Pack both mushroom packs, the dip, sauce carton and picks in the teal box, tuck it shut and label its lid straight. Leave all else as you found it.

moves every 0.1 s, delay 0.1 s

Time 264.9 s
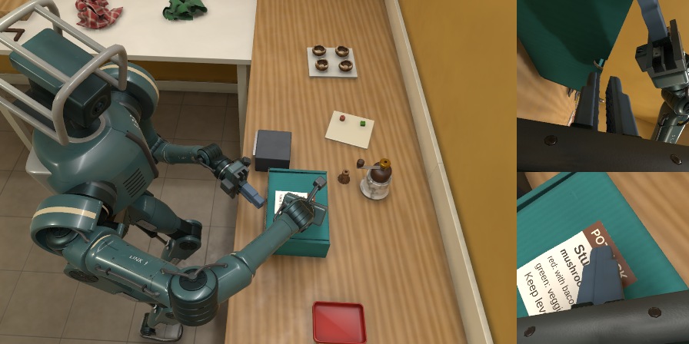C555 R539740394528574562591500459000e473681309 L504743391570512430517401499009e411772465

L503506493e495501486
L501503497500499501500e496500491
Le499500498
L501501500
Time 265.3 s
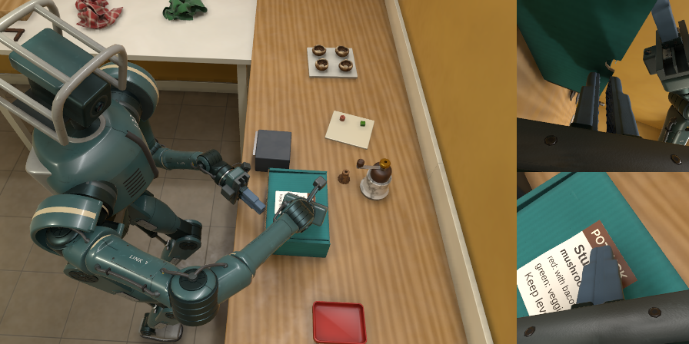C555 R539740394528574562591500459000e473681309 L504744390571513431517401499009e409772462

R499505500
R495505500
R490505500
R486505500
R484505501
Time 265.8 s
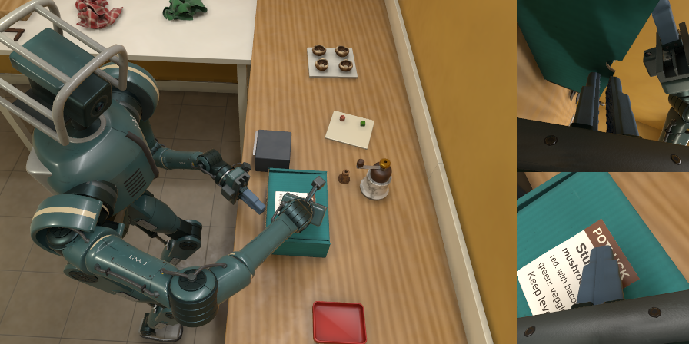C555 R537740394528573562591499459000e472680307 L504744390571513431517402499009e409772462

R484505501
R484505501
R484504501
R484504501
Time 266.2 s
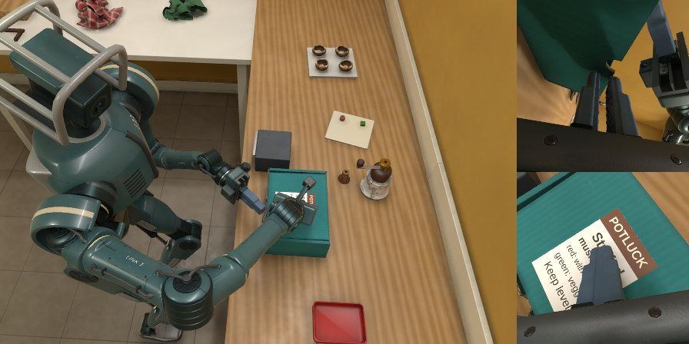C555 R532741395529573562591499459000e470677306 L504744390571513431517402499009e409772462

R485503501
R485503501
R484504501
R485504501
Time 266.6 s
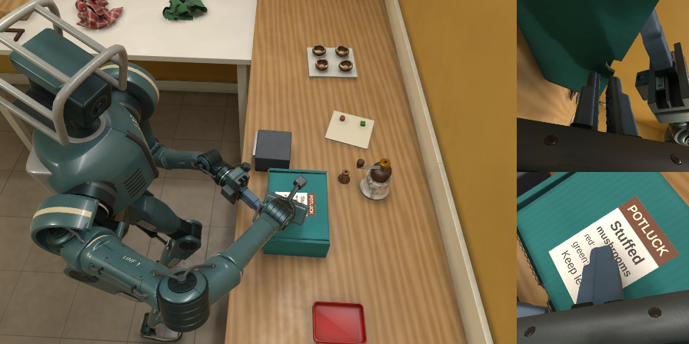C555 R525741395528574561591499459000e469674304 L504744390571513431517402499009e409772462

R485504501
R486504501
R486504501
R486504501
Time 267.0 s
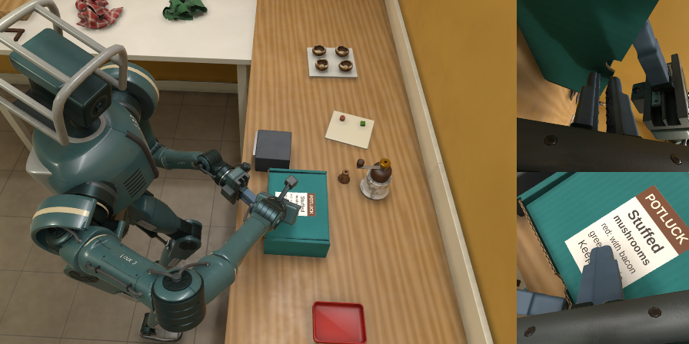C555 R521741396528574562591499459000e467671304 L504744390571513431517402499009e409772462

R490504500
hold
hold
R498503500
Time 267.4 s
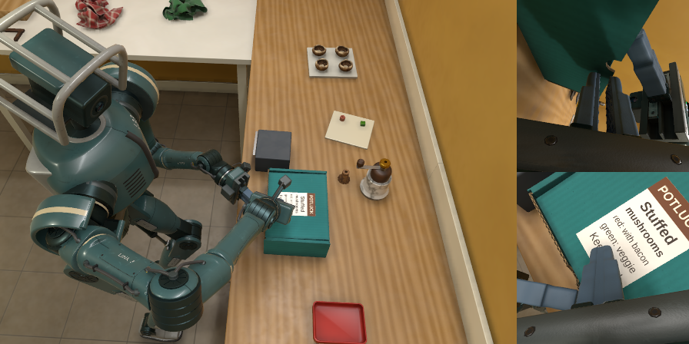C555 R518741396528574562591500459000e467670304 L504744390571513431517401499009e409772462

R498502500
R499495500
R501486499499500501510 L501500500
R503474492500502500509 L498493503
R502467483501504500520 L494484506501500500505
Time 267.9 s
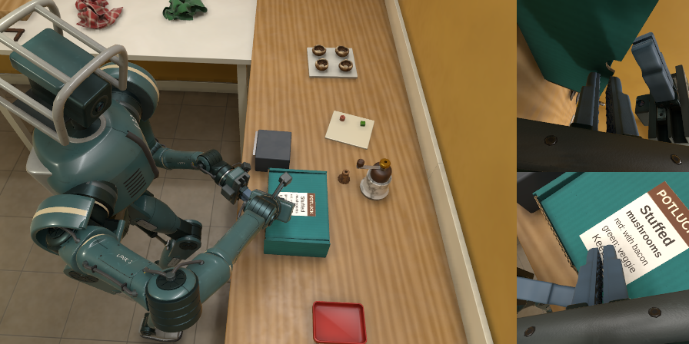C555 R518734393528574561591500458009e465668302 L504742391571513431517402499009e409772462

R499472469501506499500 L492474513503501499500
R497480457501508499527 L494468521507502497514
R496486451501509500500 L501472527512502496500
R495487451501510500523 L508479529516503495514
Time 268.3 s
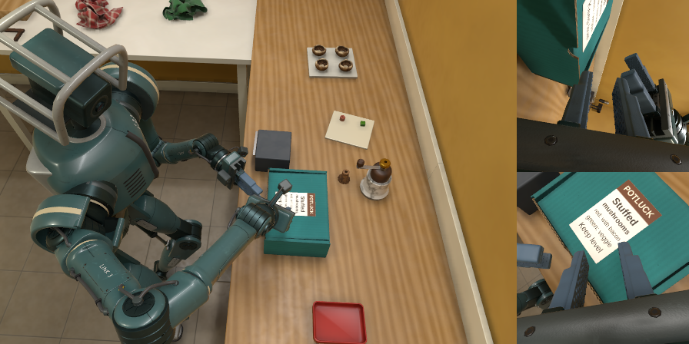C555 R517725375536573558585500447044e452667289 L503731400570519431513402485029e417771466

R495488455501509500500 L511483530517504495500e542488536
R496490460501508500511e468514474 L511483531517504495514e541484538
R497493469501506500500e476513481 L511483531517503495500e537480535
R498495479500504500500 L511483530517503494512e533478533
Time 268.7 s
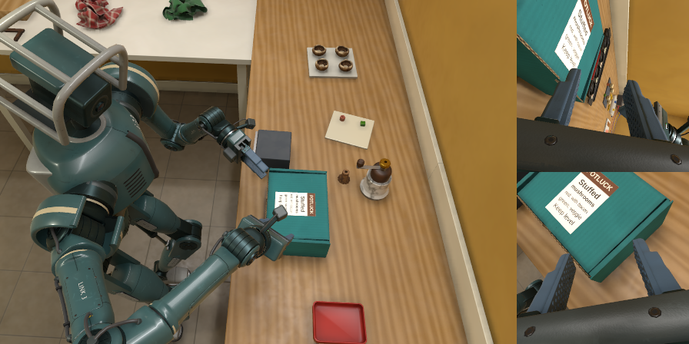C555 R515721360543572555579501439060e439671278 L507725412568530434505407463048e434765481

R499497490500502500500 L511484529516504494500e528477531
L510486528515503496504
L507489521511502497500
L505492513507502498500
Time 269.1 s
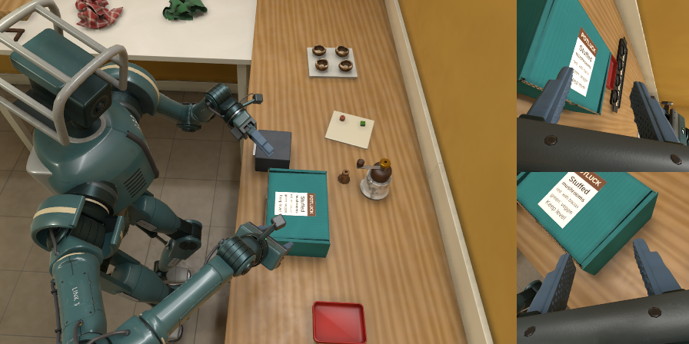C555 R515721358543572555578501437060e436672277 L512718423568540438496418443060e444756492

L503496507504501499500
hold
hold
hold
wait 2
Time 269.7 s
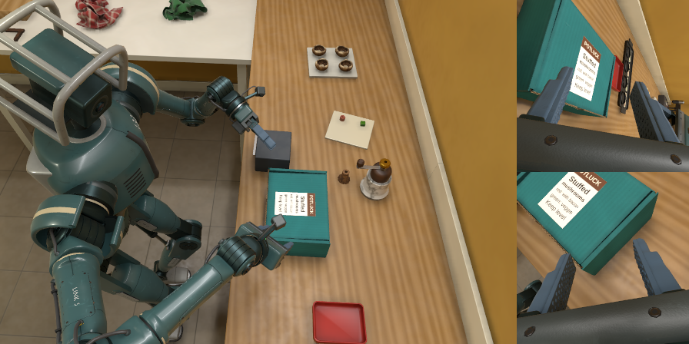C555 R515721358543572555578501437060e437672277 L512718425568541439496419441060e446754494

L500501499
hold
hold
hold
hold
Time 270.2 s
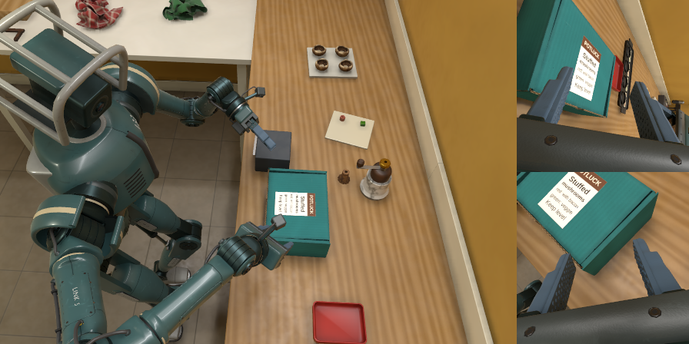C555 R515721358543572555578501437060e437672277 L512718424568541439496419441060e446754494

hold
hold
hold
hold
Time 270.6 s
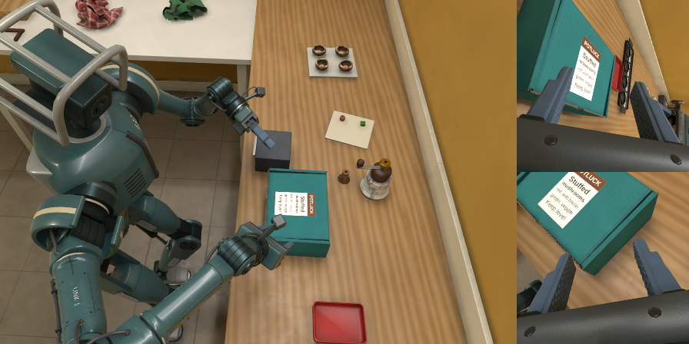C555 R515721358543572555578501437060e437672277 L512718424568541439496419441060e446754494

hold
hold
hold
hold
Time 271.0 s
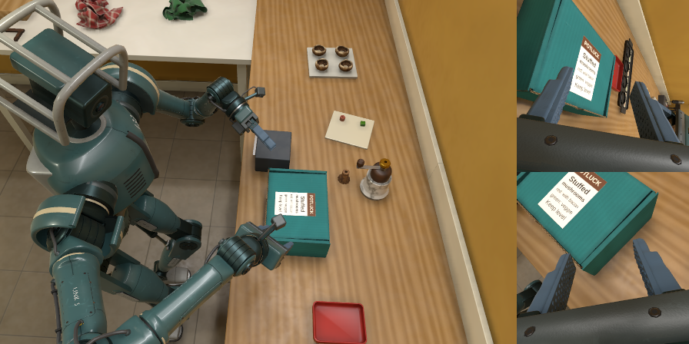C555 R515721358543572555578501437060e437672277 L512718424568541439496419441060e446754494

done
